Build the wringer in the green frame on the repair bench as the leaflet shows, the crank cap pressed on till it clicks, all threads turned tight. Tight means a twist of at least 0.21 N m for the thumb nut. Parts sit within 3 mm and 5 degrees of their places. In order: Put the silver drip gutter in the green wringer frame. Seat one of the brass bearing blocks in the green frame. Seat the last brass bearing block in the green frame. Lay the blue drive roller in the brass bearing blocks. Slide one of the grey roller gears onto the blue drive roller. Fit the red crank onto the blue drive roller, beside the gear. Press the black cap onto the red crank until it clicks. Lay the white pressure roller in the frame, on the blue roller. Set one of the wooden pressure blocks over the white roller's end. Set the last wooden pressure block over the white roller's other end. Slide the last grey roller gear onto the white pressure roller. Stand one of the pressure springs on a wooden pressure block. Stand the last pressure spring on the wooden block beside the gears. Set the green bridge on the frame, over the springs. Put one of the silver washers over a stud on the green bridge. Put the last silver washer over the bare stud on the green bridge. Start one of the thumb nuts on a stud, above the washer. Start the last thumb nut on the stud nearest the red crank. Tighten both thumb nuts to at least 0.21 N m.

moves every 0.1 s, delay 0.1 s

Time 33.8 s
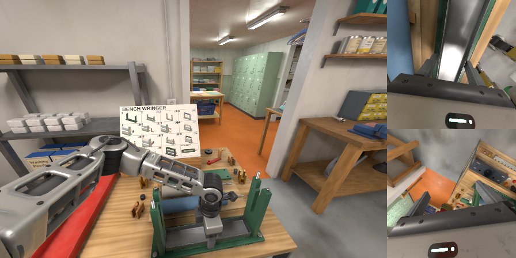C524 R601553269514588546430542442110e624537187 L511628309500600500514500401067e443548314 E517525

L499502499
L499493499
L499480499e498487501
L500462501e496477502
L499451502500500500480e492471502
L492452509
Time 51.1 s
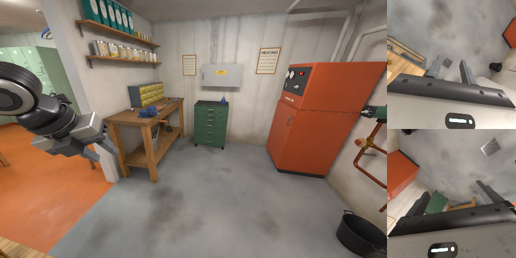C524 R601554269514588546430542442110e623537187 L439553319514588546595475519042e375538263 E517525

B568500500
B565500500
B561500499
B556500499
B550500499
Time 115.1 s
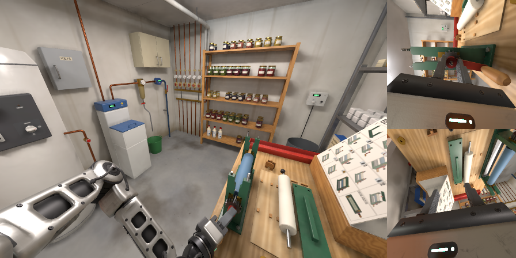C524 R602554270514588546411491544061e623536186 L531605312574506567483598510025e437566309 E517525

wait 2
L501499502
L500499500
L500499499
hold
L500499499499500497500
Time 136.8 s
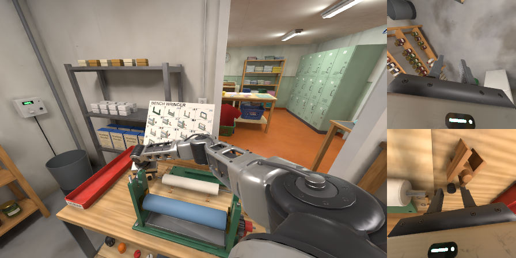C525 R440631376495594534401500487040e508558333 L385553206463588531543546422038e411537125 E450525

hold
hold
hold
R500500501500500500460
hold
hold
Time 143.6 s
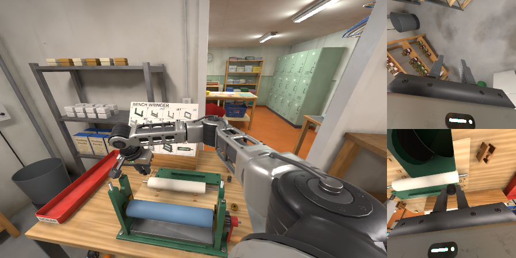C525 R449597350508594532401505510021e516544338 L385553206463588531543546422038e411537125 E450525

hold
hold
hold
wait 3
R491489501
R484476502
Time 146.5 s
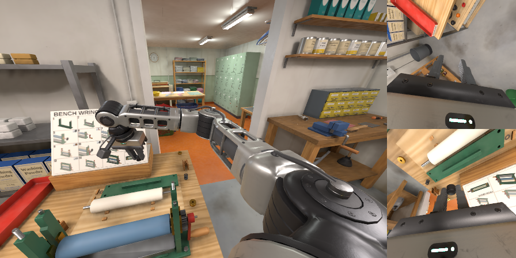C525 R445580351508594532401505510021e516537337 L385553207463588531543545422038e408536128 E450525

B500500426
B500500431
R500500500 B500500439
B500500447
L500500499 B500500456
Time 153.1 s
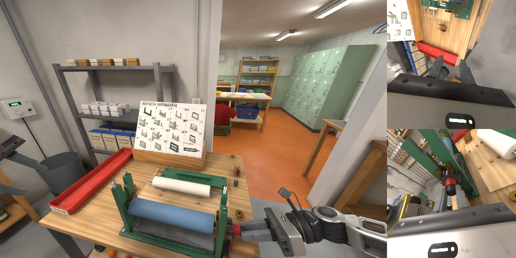C525 R532605298406532508521538590021e624554243 L412553297499588548469546416038e368537224 E499525

R495499501
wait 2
R498499501
R502499500
R504499499
R506500499
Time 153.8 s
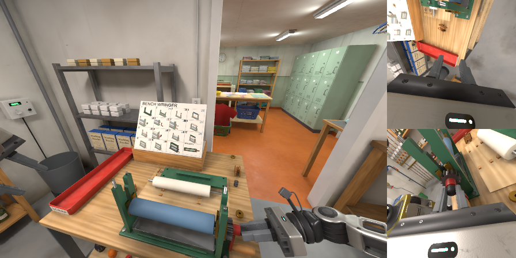C525 R534604298406532508521538590021e624554242 L412553297499588548469546416038e368537224 E499525

hold
hold
hold
R506500498
R512500497
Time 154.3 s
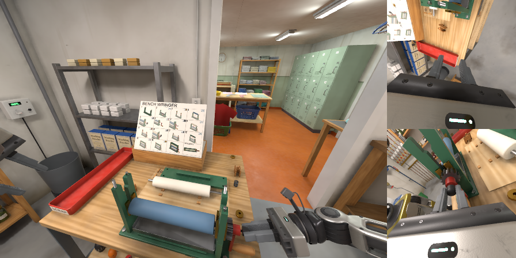C525 R535604297405531508521538590021e625553241 L412553297499588548469546416038e368537224 E499525

R512500497
R508499498
hold
hold
hold
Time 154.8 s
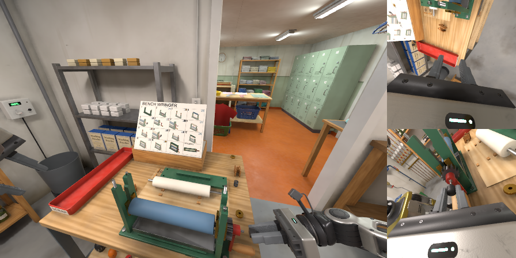C525 R539604296405531508521538590021e625551239 L412553297499588548469546416038e368537224 E499525

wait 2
R494500502
R489500503
R488500503
R490500502
R491500502
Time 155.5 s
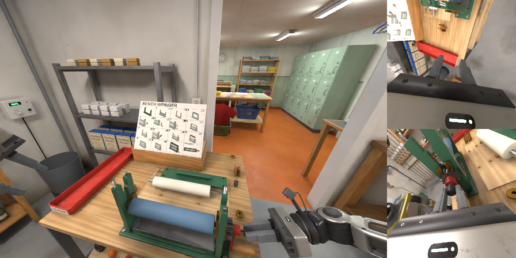C525 R534604297405532508521538590021e624553242 L412553297499588548469546416038e368537224 E499525

R490500503
R490500503
R490499502
hold
R491499502
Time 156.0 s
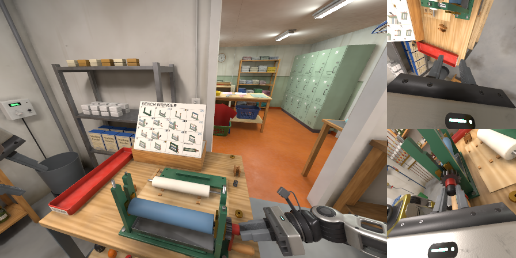C524 R532605298406532508521538590021e623555243 L412552297499588548469546416038e367537224 E499525

R490499502500500501500 L497501500
hold
L498501501
R491499502 L499501502
hold
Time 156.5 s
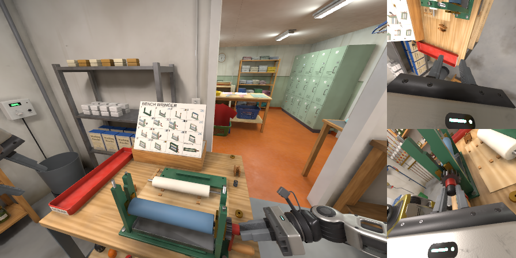C524 R532605298406532508520538590021e623555243 L412552297499588548469546416038e367537224 E499525

hold
R494499502
R497499501
R500499500
R502500500
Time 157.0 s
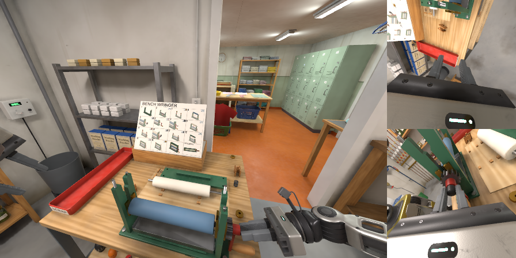C525 R533605298405531508521538590021e624554242 L412553297499588548469546416038e368537224 E499525

R504500499
R506500499
hold
hold
hold
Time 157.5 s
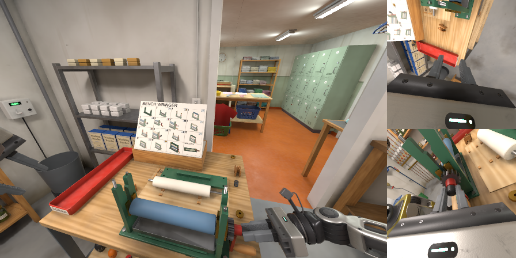C525 R534605298405531508520538590021e624554242 L412553297499588548469546416038e368537224 E499525

R504500499500500500513
hold
hold
R501500500
R505498500
R515495499
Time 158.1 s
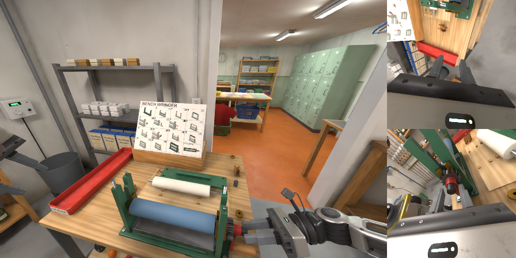C525 R535604297405531508520538590034e625553241 L412553297499588548469546416038e368537224 E499525

R524490501506498497500
R528483507516495494500
R514479517528491490500
R487480529536487486500
R467482535540484484500
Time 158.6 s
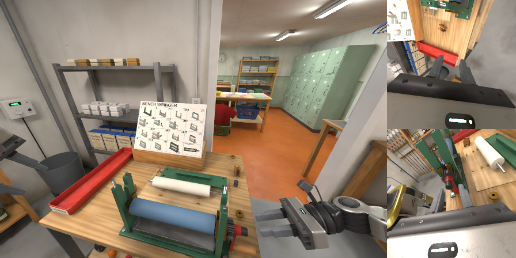C525 R543597302408539510514508599034e626549240 L412553297499588548469546416038e368537224 E499525

R463483534541483484500e487510537
R465485531541481484534
R467487529540479482500
R468489529538477481500
R469489528536476481500
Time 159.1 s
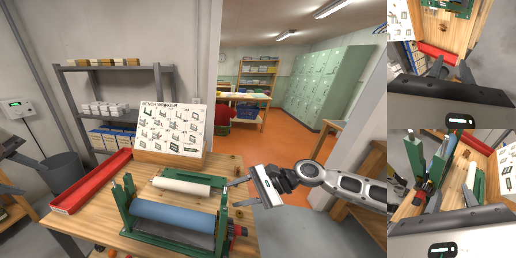C525 R525589320420558515471440575068e617553261 L412553297499588548469546416038e368537224 E499525

R469489527535475481500
R470490527534473481500
R470491527532471480500e465490539
R469493527531470480500e461485538
R468494527529469479500
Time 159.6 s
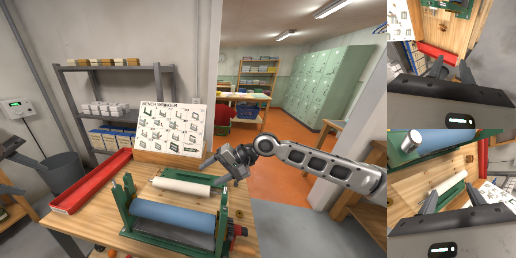C525 R510584333434572519428431512068e603552279 L412553297499588548469546416038e368537224 E499525

R468497528528467479500
R470506527526466479500
R473519524524465478500
R481534518522464478500
R492548509521463478500e475505507
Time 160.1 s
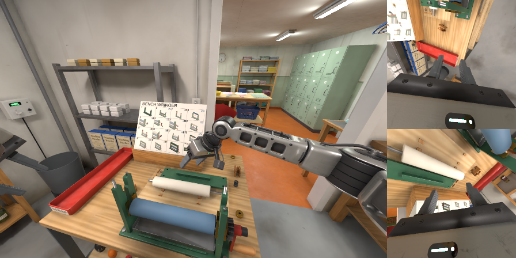C525 R492588349454586523430481431068e575546296 L412553297499588548469546416038e368537224 E499525

R498553505517466480500
R497548506513472483500
R495537506509479487500
R496524504505487492500
R498513502503494496500
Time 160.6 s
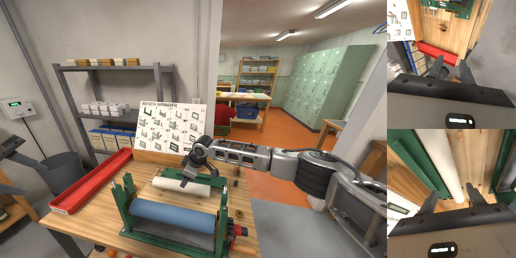C525 R490610352469592525472516405068e566550297 L412553297499588548469546416038e368537224 E499525

R499505501501498499500
R499501500
R500500500
hold
hold
hold
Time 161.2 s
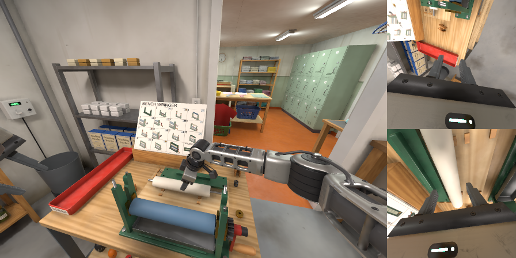C525 R489613352471592525478519404068e564552297 L412553297499588548469546416038e368537224 E499525

R497511504
R495523507500501500500
R493527507
R493523506
R494517505
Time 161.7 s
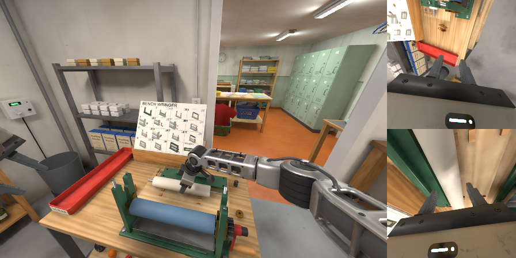C525 R487623355471592525477519405068e557557297 L412553297499588548469546416038e368537224 E499525

R496512504
hold
R500502500
hold
hold
R500500500500500500460
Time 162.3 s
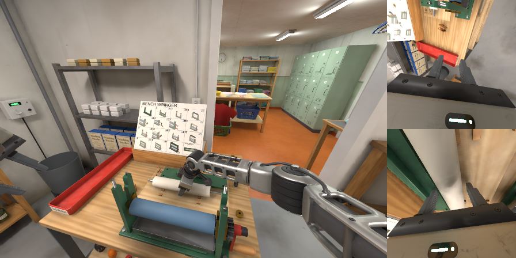C525 R486626356471592526477519405068e555559296 L412553297499588548469546416038e368537224 E499525

R500500500500500500460
R500499500501500500460
R500499501500500500490
R500499501500500500490
R500499501500500500490
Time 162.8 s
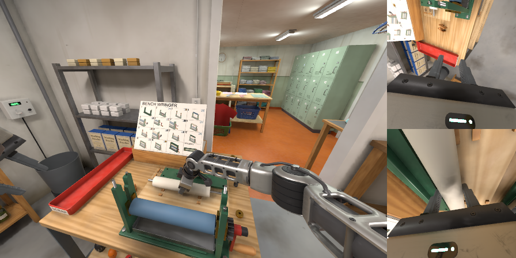C525 R486626356471592525477519405050e555559296 L412553297499588548469546416038e368537224 E499525

hold
hold
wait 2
R500490501
R500478500e505486504
R499464500e509479505
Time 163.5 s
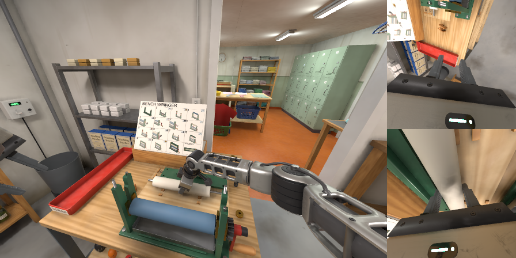C525 R486625356472593525477519405050e555557296 L412553297499588548469545416038e368537224 E499525

R500453496500500501500e512477505
R501445490499500501500e516475504
R500440483498499501500e519471502
R500439477498499502500e518470502
R500439474498500502500e518469500
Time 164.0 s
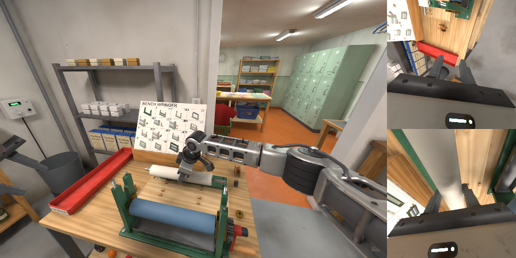C525 R486599351471593523477517404050e563543298 L412553297499588548469545416038e368537224 E499525

R501440472498500501500
R501440471497499501500
R501441471
R501445471498500502500 L500500499
R501462474498500501500e506482497
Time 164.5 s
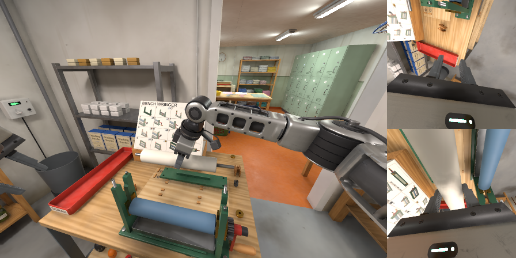C525 R487569336470593519478513403050e569528297 L412552297499588548469545416038e368537224 E499525

R501481479498500501500e508490497
R501499488e505499499
R501506496e503504500
R500505499e502503500
Re500500500
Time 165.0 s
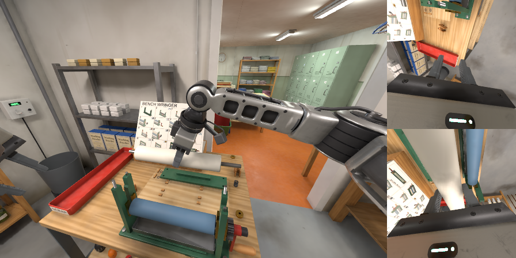C525 R487565329470594517477510403050e571528297 L412553297499588548469546416038e368537224 E499525

hold
R500497500
hold
hold
hold
